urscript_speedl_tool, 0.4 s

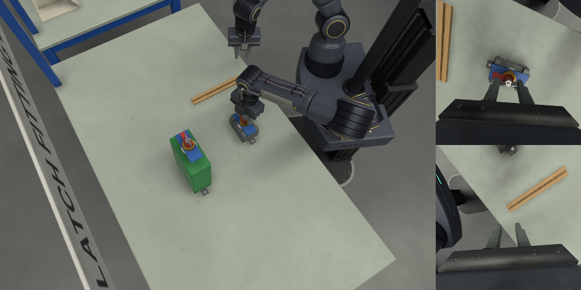R 97 1023 832, 0 100 0, -100 0 -2, 29. L 104 1066 591, 1 100 0, 72 -1 -70, 37. Base. Camera 1158, 1 91 41, 100 -1 0

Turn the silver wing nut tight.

speedl(in_tool([0.000, 0.000, 0.000, 0.00, 0.00, 0.00]), a=5) # right
rq_move(187) # right
speedl(in_tool([-0.002, 0.001, 0.000, 0.00, 0.00, -0.01]), a=5) # left
rq_move(144) # left
set_base([0.000, 0.000, 0.000])
